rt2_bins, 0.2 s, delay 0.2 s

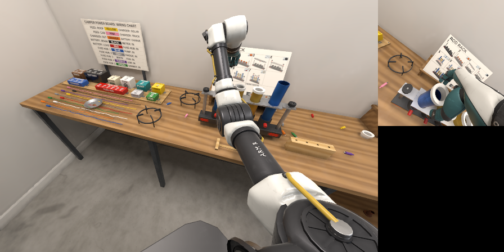R 605 -517 352, 0 0 -100, 70 -71 0, 73, tips 15 3 124, 24 90 125, 6 91 125, -10 41 63, -22 39 58. Base. Head -28 42. Camera 85 -44 649, 63 -35 -70, -47 -88 2

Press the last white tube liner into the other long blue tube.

0 128 129 147 128 128 128 63 128 128 128 128 128 128 128 128 128 128 128 129 128 128 128 128 128 128 128 128
